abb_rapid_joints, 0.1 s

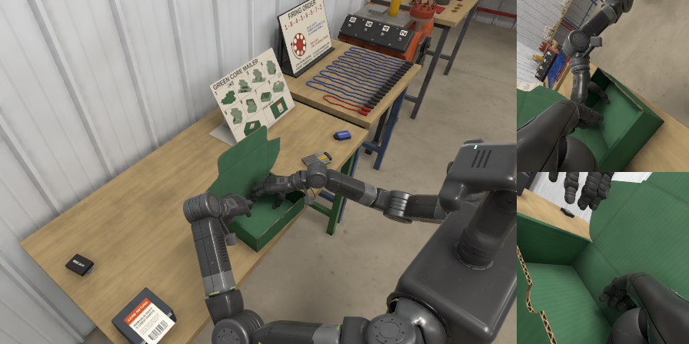R joints 43 17 -35 87 42 -52 -8, 609 -31 836, 28 24 -93, 70 60 37, 62, tips 16 9 125, 21 85 125, 4 86 125, -12 86 122, -27 88 109. L joints 64 30 -34 81 84 -90 -65, 562 152 941, 25 -6 -97, 11 99 -4, 96, tips 15 12 123, 21 -101 126, 4 -107 125, -12 -106 122, -27 -101 104. Torso joints 249. Base. Camera 58 548 1796, 50 -50 -71, -71 -71 0
T_ROB_R: MoveAbsJ [43.2,17.0,-34.7,87.3,42.2,-51.7,-7.5], vmax, fine, tool0;
T_ROB_R: g_MoveTo 61.6;
T_ROB_R: Set_thumb [15.6,8.8,124.9];
T_ROB_R: Set_index [21.1,85.2,125.3];
T_ROB_R: Set_middle [3.5,85.6,124.8];
T_ROB_R: Set_ring [-12.2,86.0,121.8];
T_ROB_R: Set_little [-27.3,87.9,109.5];
T_ROB_L: MoveAbsJ [63.9,30.0,-34.3,80.9,83.6,-90.0,-65.4], vmax, fine, tool0;
T_ROB_L: g_MoveTo 96.0;
T_ROB_L: Set_thumb [14.6,12.1,122.7];
T_ROB_L: Set_index [21.1,-101.5,125.6];
T_ROB_L: Set_middle [4.3,-106.6,125.0];
T_ROB_L: Set_ring [-12.5,-106.4,121.9];
T_ROB_L: Set_little [-27.1,-101.1,103.9];
Set_torso [248.8];
Set_base [0.0,0.0,0.0];

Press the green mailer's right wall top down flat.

T_ROB_R: MoveAbsJ [50.2,15.4,-35.9,74.0,55.0,-49.0,-21.3], vmax, fine, tool0;
T_ROB_R: g_MoveTo 61.7;
T_ROB_R: Set_thumb [15.4,8.5,124.9];
T_ROB_R: Set_index [21.2,85.5,125.8];
T_ROB_R: Set_middle [3.5,85.8,124.8];
T_ROB_R: Set_ring [-12.2,86.2,121.8];
T_ROB_R: Set_little [-27.2,87.7,108.6];
T_ROB_L: MoveAbsJ [63.8,30.0,-34.3,81.0,83.5,-89.9,-65.3], vmax, fine, tool0;
T_ROB_L: Set_thumb [14.6,12.7,122.3];
T_ROB_L: Set_index [21.3,-106.0,123.7];
T_ROB_L: Set_middle [4.3,-106.5,125.0];
T_ROB_L: Set_ring [-12.4,-106.8,121.7];
T_ROB_L: Set_little [-28.0,-104.1,102.4];
Set_base [0.0,0.1,0.0];
